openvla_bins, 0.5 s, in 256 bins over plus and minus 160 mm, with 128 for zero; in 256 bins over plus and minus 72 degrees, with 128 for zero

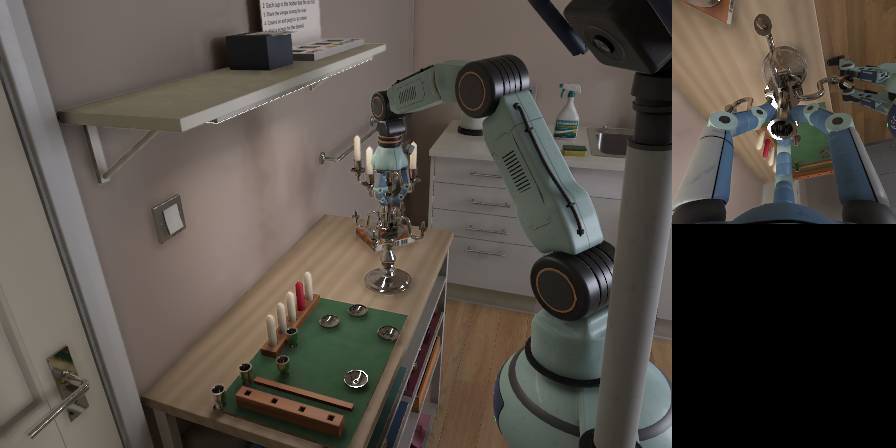R 143 -69 1308, 3 90 44, 29 41 -86, 22, tips 0 -20 146, 15 9 146, -17 10 147. Base. Camera 775, -4 -90 -43

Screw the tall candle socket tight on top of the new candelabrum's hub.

130 136 132 128 127 129 13 128 129 128 129 127 129 128 127 128 128 128 128
